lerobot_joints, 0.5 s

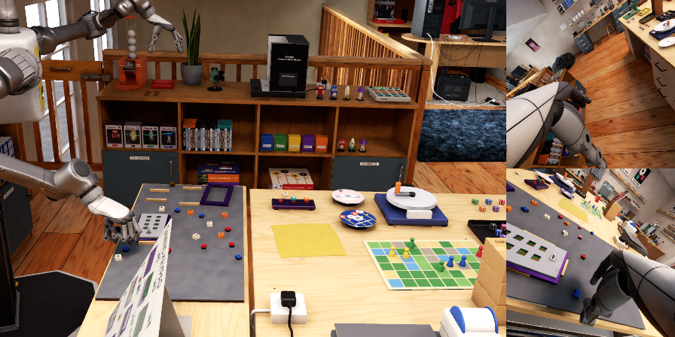R joints -53 70 4 122 3 -40 87, 299 -616 45, 6 -4 -100, 82 -57 7, 16, tips 16 28 122, 18 73 124, 7 47 80, -11 44 71. L joints 74 65 -44 124 69 -97 70, 618 213 439, 0 0 -100, -100 0 0, 104, tips 9 10 133, 25 -112 135, 6 -113 135, -11 -113 131. Torso joints 767. Base. Camera 142 -1939 804, 35 86 -37, 93 -37 4
{"right_j1.pos": -52.9, "right_j2.pos": 69.5, "right_j3.pos": 3.9, "right_j4.pos": 121.8, "right_j5.pos": 3.5, "right_j6.pos": -40.5, "right_j7.pos": 86.8, "right_grip.pos": 15, "right_thumb_x.pos": 16.0, "right_thumb_y.pos": 28.0, "right_thumb_z.pos": 122.2, "right_index_x.pos": 17.5, "right_index_y.pos": 73.1, "right_index_z.pos": 123.7, "right_middle_x.pos": 6.6, "right_middle_y.pos": 46.8, "right_middle_z.pos": 80.1, "right_ring_x.pos": -10.9, "right_ring_y.pos": 43.6, "right_ring_z.pos": 71.3, "left_j1.pos": 74.4, "left_j2.pos": 64.8, "left_j3.pos": -44.0, "left_j4.pos": 123.9, "left_j5.pos": 69.4, "left_j6.pos": -96.6, "left_j7.pos": 69.6, "left_grip.pos": 100, "left_thumb_x.pos": 8.8, "left_thumb_y.pos": 10.0, "left_thumb_z.pos": 133.1, "left_index_x.pos": 24.9, "left_index_y.pos": -112.4, "left_index_z.pos": 134.9, "left_middle_x.pos": 6.5, "left_middle_y.pos": -112.6, "left_middle_z.pos": 135.3, "left_ring_x.pos": -11.3, "left_ring_y.pos": -113.2, "left_ring_z.pos": 131.3, "t1.pos": 767.3, "forward.pos": 0.0, "left.pos": 0.0, "turn_left.pos": 0.0}

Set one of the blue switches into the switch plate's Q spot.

{"right_j1.pos": -48.0, "right_j2.pos": 67.3, "right_j3.pos": -1.0, "right_j4.pos": 119.8, "right_j5.pos": 1.4, "right_j6.pos": -41.4, "right_j7.pos": 85.9, "right_grip.pos": 9, "right_thumb_x.pos": 17.0, "right_thumb_y.pos": 33.1, "right_thumb_z.pos": 122.2, "right_index_x.pos": 18.5, "right_index_y.pos": 68.0, "right_index_z.pos": 123.7, "right_middle_x.pos": 6.3, "right_middle_y.pos": 46.6, "right_middle_z.pos": 79.8, "right_ring_x.pos": -10.9, "right_ring_y.pos": 43.6, "right_ring_z.pos": 71.4, "left_j1.pos": 74.4, "left_j2.pos": 64.8, "left_j3.pos": -43.9, "left_j4.pos": 124.0, "left_j5.pos": 69.4, "left_j6.pos": -96.6, "left_j7.pos": 69.6, "left_grip.pos": 100, "left_thumb_x.pos": 8.8, "left_thumb_y.pos": 10.0, "left_thumb_z.pos": 133.1, "left_index_x.pos": 24.9, "left_index_y.pos": -112.4, "left_index_z.pos": 134.9, "left_middle_x.pos": 6.5, "left_middle_y.pos": -112.6, "left_middle_z.pos": 135.3, "left_ring_x.pos": -11.3, "left_ring_y.pos": -113.2, "left_ring_z.pos": 131.3, "t1.pos": 767.3, "forward.pos": -0.1, "left.pos": 0.1, "turn_left.pos": 0.0}
